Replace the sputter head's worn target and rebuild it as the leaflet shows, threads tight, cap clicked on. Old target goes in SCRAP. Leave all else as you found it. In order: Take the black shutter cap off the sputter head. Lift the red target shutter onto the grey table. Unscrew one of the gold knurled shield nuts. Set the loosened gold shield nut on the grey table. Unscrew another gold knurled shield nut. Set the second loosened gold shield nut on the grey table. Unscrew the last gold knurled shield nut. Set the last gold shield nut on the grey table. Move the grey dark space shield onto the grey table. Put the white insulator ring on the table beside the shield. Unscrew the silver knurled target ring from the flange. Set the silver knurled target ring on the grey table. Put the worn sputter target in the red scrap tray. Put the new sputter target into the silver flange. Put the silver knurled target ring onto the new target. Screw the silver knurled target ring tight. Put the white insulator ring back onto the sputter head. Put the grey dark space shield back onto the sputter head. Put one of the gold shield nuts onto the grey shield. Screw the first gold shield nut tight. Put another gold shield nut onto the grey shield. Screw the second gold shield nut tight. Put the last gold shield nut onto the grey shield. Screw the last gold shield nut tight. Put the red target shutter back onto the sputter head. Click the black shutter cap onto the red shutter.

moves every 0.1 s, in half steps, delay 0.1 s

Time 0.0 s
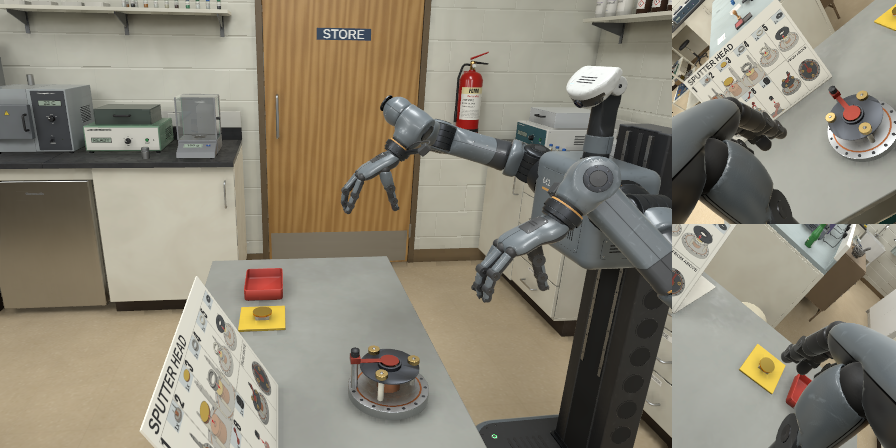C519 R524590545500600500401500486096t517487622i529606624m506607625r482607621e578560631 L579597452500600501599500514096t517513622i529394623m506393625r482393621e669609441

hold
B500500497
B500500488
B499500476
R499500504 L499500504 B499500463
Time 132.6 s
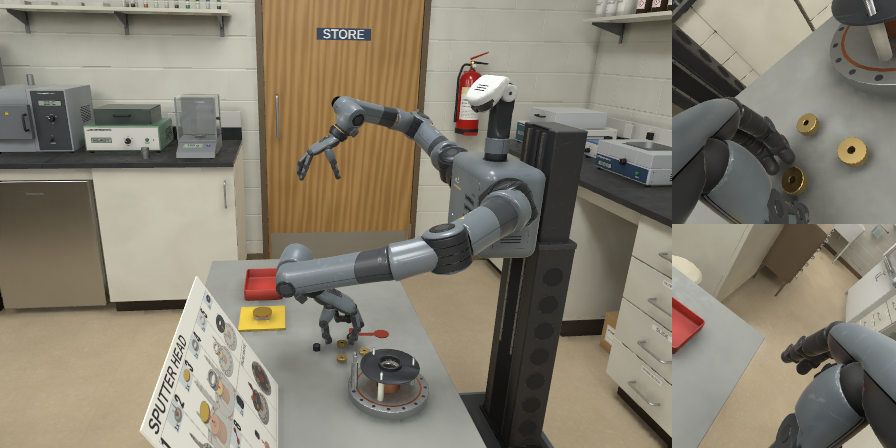C519 R489598653500600501401500489096t517487622i529606623m506607625r482607621e576565718 L506664517500600500401500488036t516480624i526427625m506427624r487460567e559595490

L502472501i500499500
L500488500
hold
hold
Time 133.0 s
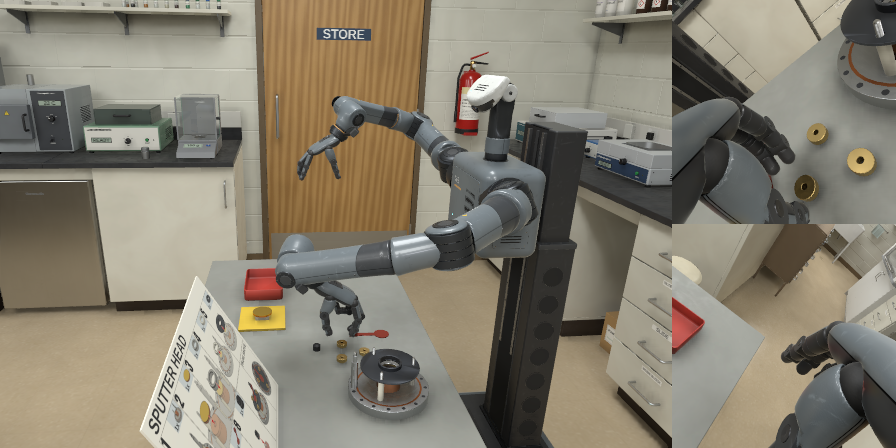C519 R489598653500600501401500489096t517487622i529606623m506607625r482607621e576565718 L506659517500600500401500488037t516480624i526426625m506427624r487460567e560592489

hold
Lt500501500i500498500m500501500
Lt500509501i501490502m500511494
Lt500520501i502480502m500524478
Lt501524500i503473499m500527459
Lt501523498i502481498m500518462
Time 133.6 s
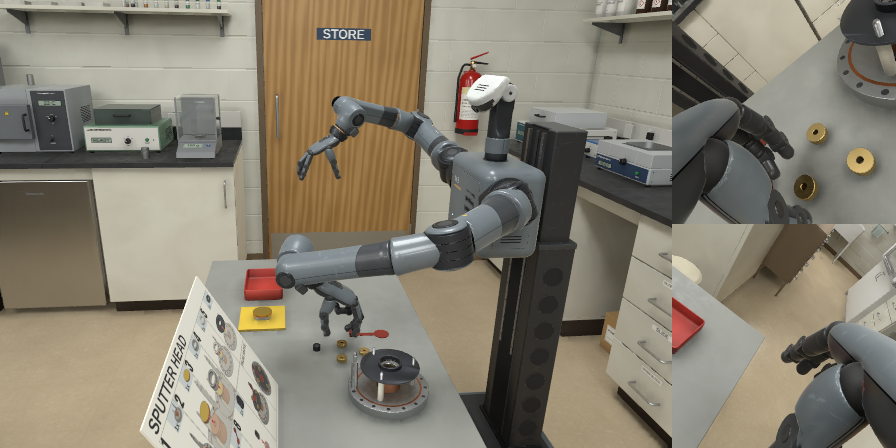C519 R489598653500600501401500489096t517487622i529606623m506607625r482607621e576565718 L506659517500600500401500488045t516488625i527416627m506439616r487460567e559593489

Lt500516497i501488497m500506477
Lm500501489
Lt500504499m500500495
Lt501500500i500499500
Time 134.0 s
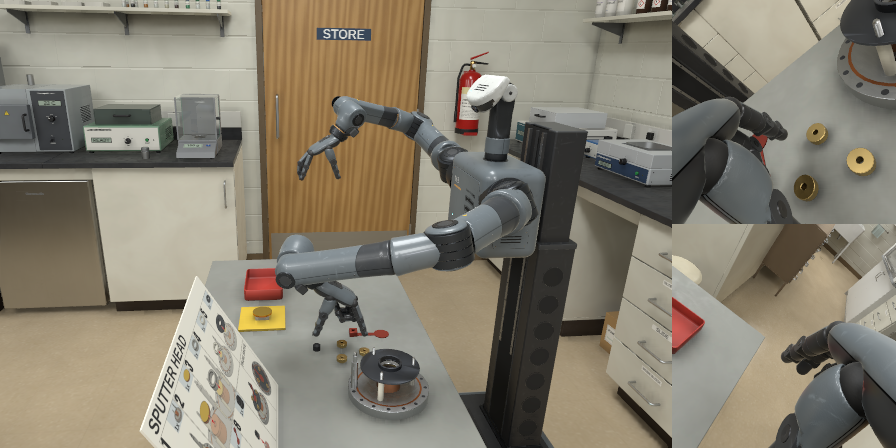C519 R489598653500600501401500489096t517487622i529606623m506607625r482607621e576565718 L506659517500600500401500488070t517512622i529395624m506457578r487460567e559593489

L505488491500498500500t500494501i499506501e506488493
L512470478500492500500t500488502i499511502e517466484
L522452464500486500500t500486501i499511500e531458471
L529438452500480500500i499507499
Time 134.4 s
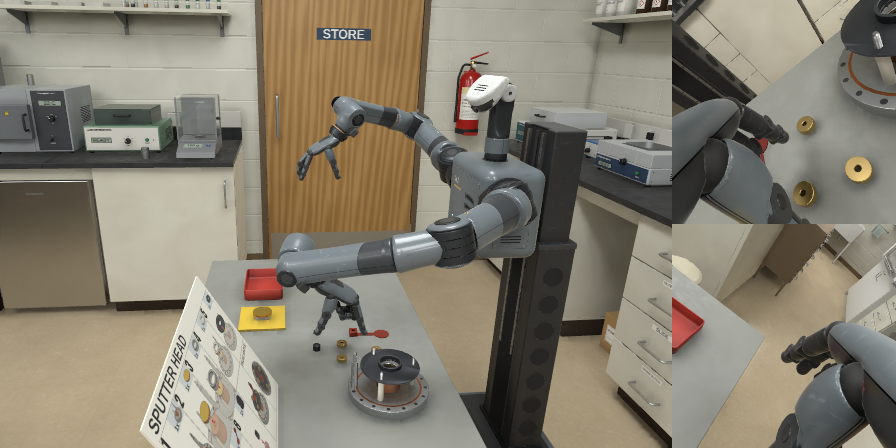C519 R489598653500600501401500489096t517487622i529606623m506607625r482607621e576565718 L507656515500600500401500485062t517508623i528403626m506457575r487460567e561589488

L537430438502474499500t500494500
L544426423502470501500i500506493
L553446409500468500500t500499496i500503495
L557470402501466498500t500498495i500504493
